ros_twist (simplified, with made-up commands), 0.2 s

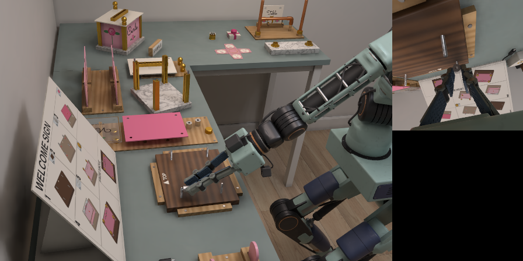R 621 141 61, 79 -3 -61, 2 100 -2, 18. Base. Camera 823 893 761, -21 -80 -57, -97 21 6

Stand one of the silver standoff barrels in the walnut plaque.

twist: {linear: {x: -0.015, y: -0.001, z: 0.157}, angular: {x: -0.29, y: 0.04, z: 0.25}}
gripper: {position: 0.008}
cmd_vel: {linear: {x: 0.000, y: 0.000}, angular: {z: 0.00}}
